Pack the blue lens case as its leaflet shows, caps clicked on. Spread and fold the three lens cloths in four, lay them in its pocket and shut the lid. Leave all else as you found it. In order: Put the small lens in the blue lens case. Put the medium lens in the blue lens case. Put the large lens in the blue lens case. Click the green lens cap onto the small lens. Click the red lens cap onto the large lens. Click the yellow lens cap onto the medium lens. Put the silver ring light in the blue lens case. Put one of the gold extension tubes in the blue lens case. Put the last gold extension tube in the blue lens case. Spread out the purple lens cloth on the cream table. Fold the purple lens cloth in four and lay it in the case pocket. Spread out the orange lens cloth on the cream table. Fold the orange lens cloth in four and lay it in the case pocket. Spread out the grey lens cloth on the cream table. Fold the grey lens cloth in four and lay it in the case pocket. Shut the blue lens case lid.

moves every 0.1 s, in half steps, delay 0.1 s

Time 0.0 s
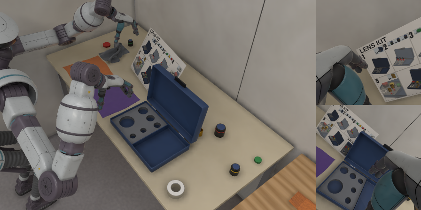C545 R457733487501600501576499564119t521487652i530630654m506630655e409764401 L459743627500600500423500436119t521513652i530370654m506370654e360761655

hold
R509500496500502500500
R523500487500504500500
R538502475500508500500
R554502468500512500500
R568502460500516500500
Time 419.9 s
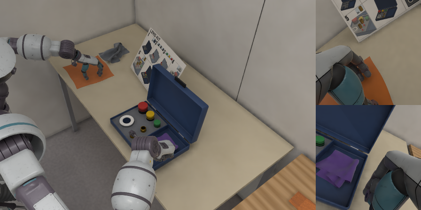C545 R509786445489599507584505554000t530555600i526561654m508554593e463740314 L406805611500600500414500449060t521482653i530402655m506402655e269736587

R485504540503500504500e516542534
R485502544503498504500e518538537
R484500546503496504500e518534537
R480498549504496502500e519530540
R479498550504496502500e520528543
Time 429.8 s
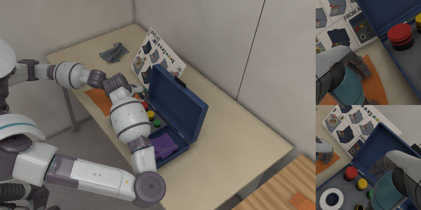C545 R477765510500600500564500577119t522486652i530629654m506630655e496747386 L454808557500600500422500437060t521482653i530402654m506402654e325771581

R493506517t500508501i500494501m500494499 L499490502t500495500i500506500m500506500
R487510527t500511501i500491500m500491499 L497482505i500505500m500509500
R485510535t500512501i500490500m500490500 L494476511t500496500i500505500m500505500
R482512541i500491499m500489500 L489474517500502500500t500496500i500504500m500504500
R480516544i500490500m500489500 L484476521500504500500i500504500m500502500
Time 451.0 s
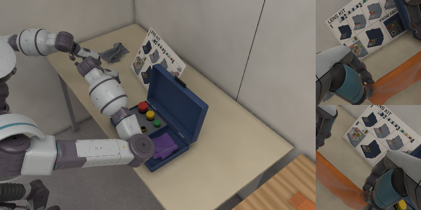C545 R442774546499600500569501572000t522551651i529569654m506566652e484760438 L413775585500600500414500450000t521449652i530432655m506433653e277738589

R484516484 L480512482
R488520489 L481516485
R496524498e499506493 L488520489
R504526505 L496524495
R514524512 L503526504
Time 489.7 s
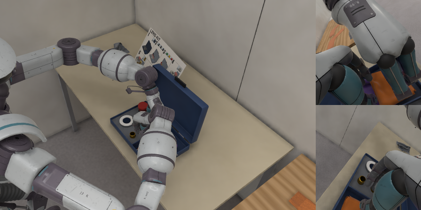C545 R489779477502600503440499580032t522531653i530584654m506584655e488737348 L503779490498600497440501580033t522468653i530415655m506415655e393729568

R486462504497486501500 L479470550500486500500
R484466512497478501500 L469476565500480500500e446476545
R482470520497472501500 L460482574500474500500e433474552
R482476524497470501500 L453484577501470498500e425476555
R481480526495474502500 L449490577503468499500
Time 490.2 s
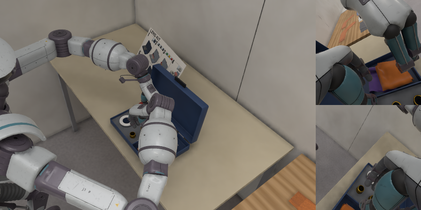C545 R485770479501600503428499570032t522531653i530584654m506584655e491736354 L497772503498600497429501570033t522468653i530415655m506415655e381723577

R483486532495486502500 L449490577502466501500
R485490540497498501500 L451488578500466500500
R486496547499512502500e510500535 L449490577502468501500e421480536
R487498552500524500500 L449492577502468501500e426478530
R487502552500530500500 L452490576503468499500e426482528
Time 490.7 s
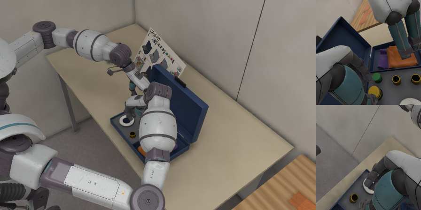C545 R480767490499600500424500565032t522531653i530584654m506584655e495738368 L482769527500600499409500542033t522468653i530415655m506415655e359719590

R486502554501534498500 L452492576503468499500e425484525
R488504555501534498500 L456492576502468501500
R488502555501534498500 L460494576502468501500
R488504555503534499500 L469500574502468501500
R490502556503534499500 L476502573500468500500
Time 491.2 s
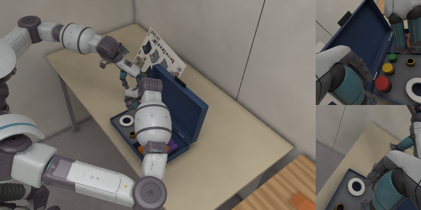C545 R477768505500600499448501585032t522531653i530584654m506584655e497739376 L470767547500600500401500513033t522468653i530415655m506415655e340715596

R488504555503534499500 L481502572500466500500e462492507
R488504555503534499500 L483502573502466501500e468492505
R488502555503534499500 L483502573502468501500e470496504
R489502553501534498500 L480504574502468501500e473498503
R488502555501532498500 L482504575502468501500e473498503
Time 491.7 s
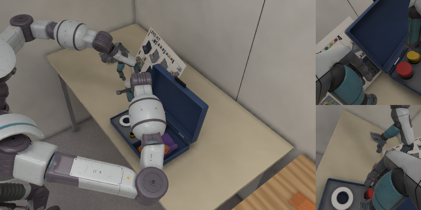C545 R474768520499600499476500597032t522531653i530584654m506584655e498740386 L465768567500600500402500482033t522468653i530415655m506415655e330715598

R487502557501532498500 L483502573500468500500e476498503
R488504555501534498500 L483504573500466500500e483498502
R488502555501534498500 L484504571502466501500e483498502
R488500555504534497500 L483504573502468501500e486500501
R488502555504534497500 L483502573503468499500e488498500
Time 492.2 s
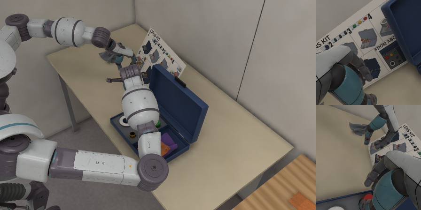C545 R471769535499600499507501600032t522531653i530584654m506584655e498741400 L461769587500600499412500452033t522468653i530415655m506415655e324714598

R490504547501528498500 L484504562502472501500
R492500539501524498500 L488502551502476501500
R495502529501518498500 L491502536502482501500
R496502520501512498500 L495500527502488501500
R499500511 L498500512
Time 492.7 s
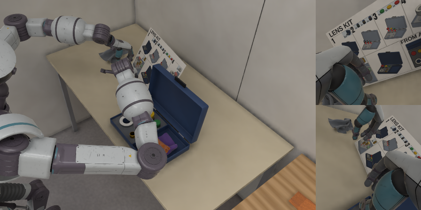C545 R469769546500600500529500596032t522531653i530584654m506584655e497743414 L457769601500600500425499434033t522468653i530415655m506415655e322714598

R498500504500502500500
hold
hold
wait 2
B502500504
B508501516
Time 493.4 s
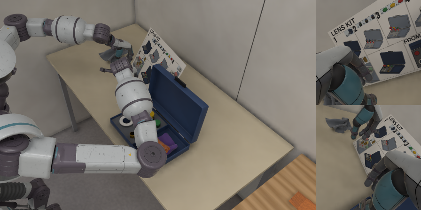C545 R468769546500600500530500595032t522531653i530584654m506584655e496743416 L457770602499600500426500433033t522468653i530415655m506415655e322715598

L499500502 B517501532
B526502548
B533503559
L501506507498500499500 B536504566
B537504568
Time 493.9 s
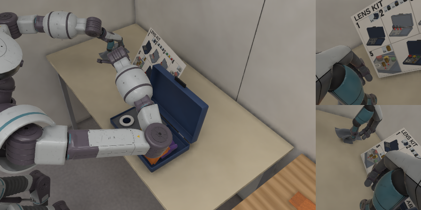C545 R460769566500600500520500598032t522531653i530584654m506584655e503743445 L443769620499600501433500425033t522468653i530415655m506415655e306714603

L498498499 B535504566
B531503559
B524502547
B516502531
B508501514
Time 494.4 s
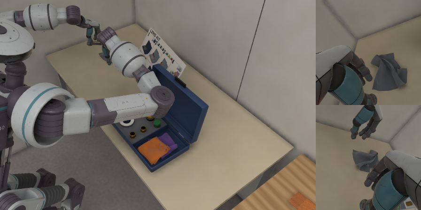C545 R435770607500600499496501600032t522531653i530584654m506584655e506743496 L406770656500600500453500412033t522468653i530415655m506415655e278715605

hold
hold
hold
hold
hold
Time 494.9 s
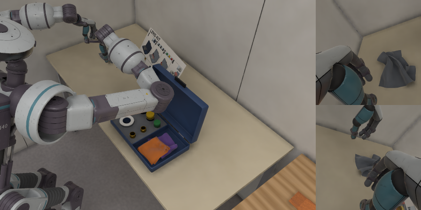C545 R431769612500600500492500600032t522531653i530584654m506584655e506743502 L399769660500600500456500410033t522468653i530415655m506415655e275715605

L503504504500504500500t500503500i500498500m500498500
L504506505500508500500t500506500i500495500m500494500
L508510507500512500500i500495500
L508514511500516500500
L508516514500520500500m500499500
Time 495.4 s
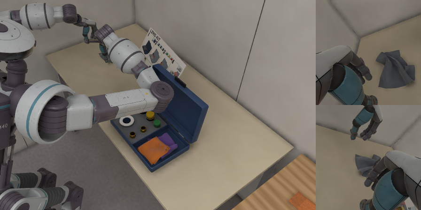C545 R430769612500600500492500600032t522531653i530584654m506584655e506743502 L399770661500600500453500412040t522472653i530412655m506412655e275715605

L510518515501522498500
L511518513501522498500
L511520513500522500500
L510520515500522500500
L510520515499522497500
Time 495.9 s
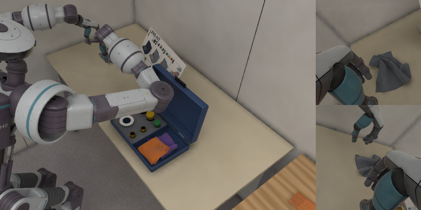C545 R430769612500600500492500600032t522531653i530584654m506584655e506743502 L403776665499600500435500424044t522474653i530410655m506410655e276718605

L510518515499522497500e510504503
R500500500 L510518515500522500500
L513518514500522500500
L513520514500520500500
L510520515501520498500
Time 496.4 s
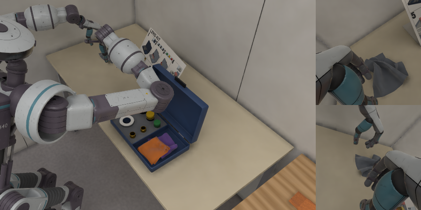C545 R430769612500600500492500600032t522531653i530584654m506584655e506743502 L406781668500600500421500439044t522474653i530410655m506410655e280720606

L510520515501522498500
L510518515500522500500
L511518513500522500500
L511520513500522500500
L513520514500522500500
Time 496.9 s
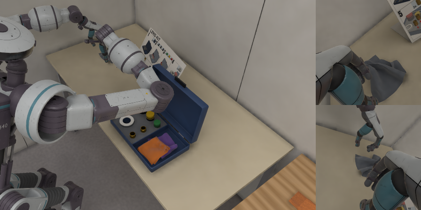C545 R430769612500600500492500600032t522531653i530584654m506584655e506743502 L409786672500600500410500457044t522474653i530410655m506410655e285724607

L511524513500522500500
L511530513500522500500
L512534511500522500500e533520502
L510538510500520500500e531520501
L510540508500518500500e530522500
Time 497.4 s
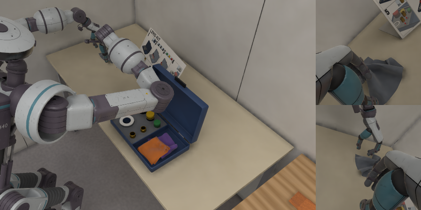C545 R430769612500600500492500600032t522531653i530584654m506584655e506743502 L412793676500600500403500477044t522474653i530410655m506410655e293730608

L508540507500514500500e526526498
L507532504500510500500e521516500
L504526502500508500500e514512499
hold
L500502500
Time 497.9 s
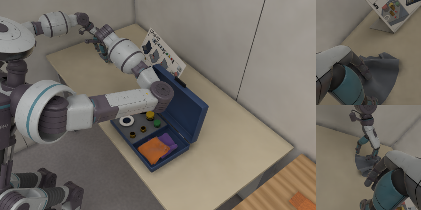C545 R430769612500600500492500600032t522531653i530584654m506584655e506743502 L414802677500600500401500489044t522474653i530410655m506410655e300735608

hold
hold
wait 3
L501500498
hold
hold
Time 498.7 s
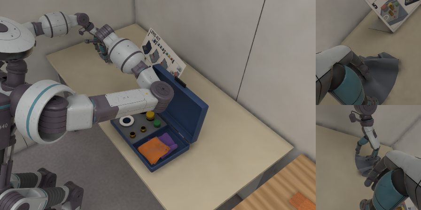C545 R430769612500600500492500600032t522531653i530584654m506584655e506743502 L414803677500600500401500490044t522474653i530410655m506410655e300735608

hold
L500500500500502500500
hold
L500502500500504500500
L500502500500506500500
L500502500500506500500
L500502500500506500500
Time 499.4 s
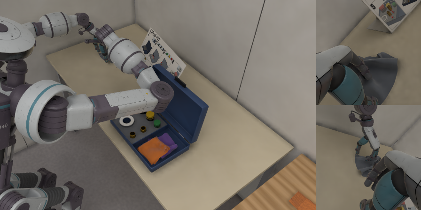C545 R430769612500600500492500600032t522531653i530584654m506584655e506743502 L414803677500600500400500493044t522474653i530410655m506410655e301736608

L500502500500508500500
L500502500500508500500
L500502500500508500500
L501504498500508500500
L501504498500508500500
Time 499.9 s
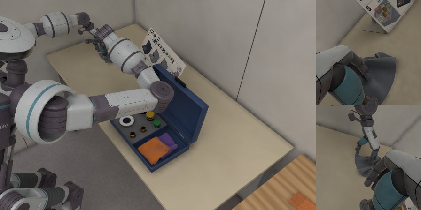C545 R430769612500600500492500600032t522531653i530584654m506584655e506743502 L414803677500600500400500499044t522474653i530410655m506410655e303737608

L500502500500506500500
L500500500500506500500
L500502500500508500500
L500502500500508500500
L499502502499508502500
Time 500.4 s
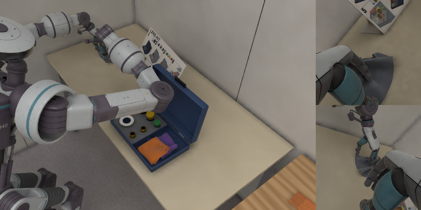C545 R430769612500600500492500600032t522531653i530584654m506584655e506743502 L414804677501600500400501507044t522474653i530410655m506410655e305738608

L500502500499506502500
L501504498500506500500
L500504500500508500500
L500504500500508500500
L500504500500508500500
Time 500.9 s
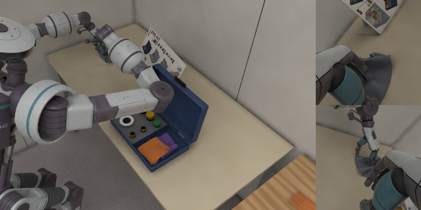C545 R430769612500600500492500600032t522531653i530584654m506584655e506743502 L414805677500600500401500513044t522474653i530410655m506410655e308738608

L499504502500506500500
L499502502500506500500
L500502500500508500500
L501506498500508500500
L501508498500506500500
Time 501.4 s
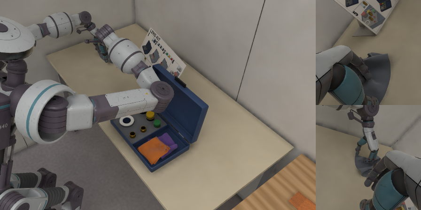C545 R430769612500600500492500600032t522531653i530584654m506584655e506743502 L414806677501600500402501520044t522474653i530410655m506410655e310739608

L500508500500506500500
L500506500500506500500
L498506499499504502500
L498506499
L500504500
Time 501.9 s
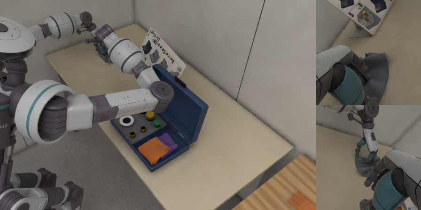C545 R430769612500600500492500600032t522531653i530584654m506584655e506743502 L414807677501600500403501525044t522474653i530410655m506410655e313740608

hold
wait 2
L500504500
L500506500
L500508500
L500510500
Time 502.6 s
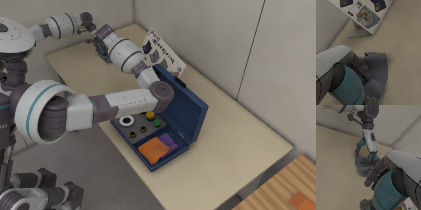C545 R430769612500600500492500600032t522531653i530584654m506584655e506743502 L414808676500600499403501526044t522474653i530410655m506410655e313740608

hold
Li500499500
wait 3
Lt500496500i500503500m500504500
Lt500492500i500507500m500507500
Lt500489500i500510500m500510500
Lt500488500i500511500m500511500
Lt501492498i500504499m500503499
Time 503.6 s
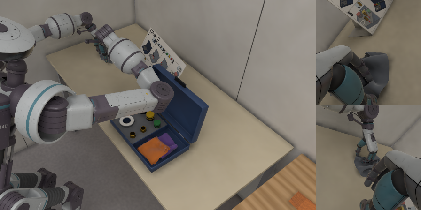C545 R430769612500600500492500600032t522531653i530584654m506584655e506743502 L414808676500600499403500526029t521467654i530418655m506418655e313740608

Lt501484496i500509498m500505498
Lt502478493i500513496m500507497
Lt501483495i500511497
hold
Li499505499m500502500
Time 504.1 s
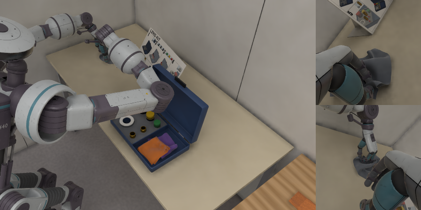C545 R430769612500600500492500600032t522531653i530584654m506584655e506743502 L414809676500600499403500526000t523448649i530430652m506428652e313741608

L499506502t500496499i499504499
Lt500498500i500503500m500500501
Lt500501501i500501500
Lt500503502i500500501
Lt500504502i500499501m500499501
Lt500504501i500497501
Lt500504501i500497501
Lt500504501m500500501
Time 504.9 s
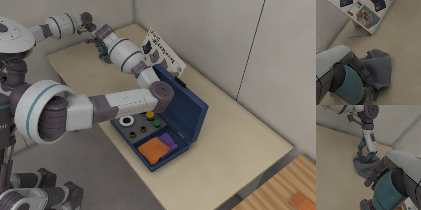C545 R430769612500600500492500600032t522531653i530584654m506584655e506743502 L414809677500600499403501526002t522452651i529430653m506428653e314741608

hold
Lt500502501
Lt501495499i500502500m500502500
Lt501488496i500507498m500504498
Lt502484495i500510497m500505498
Lm500504498
hold
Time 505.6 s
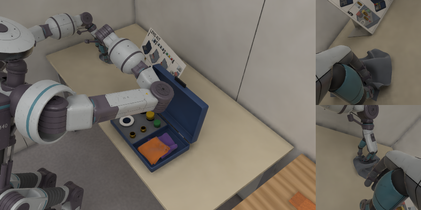C545 R430769612500600500492500600032t522531653i530584654m506584655e506743502 L414809677500600499403501526000t522449651i530431653m506432652e314741608

Lt501487495i500510497m500502500
Lm500502500
Lt501486495
Lt502486495m500502500
Li499510496
Li499511496
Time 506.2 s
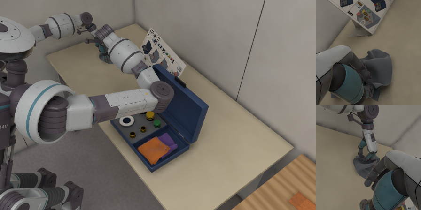C545 R430769612500600500492500600032t522531653i530584654m506584655e506743502 L414808677501600499403501526000t522448651i530432653m506435652e314741608

Lt502485495m501502499
hold
L500502500500500500500
L500500500t502485494i499512496m500503499
L498498499502500501500
L496490498
L495480497i500513495
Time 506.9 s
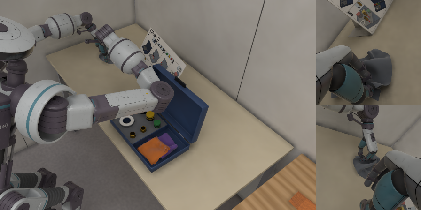C545 R430769612500600500492500600032t522531653i530584654m506584655e506743502 L414808677500600500403500526000t521448652i530431654m506435653e313740608

L492474498500498500500t502484494m500503499
L490476497
L488478493500496500500
L484480491500494500500
L479484493500492500500m500503498
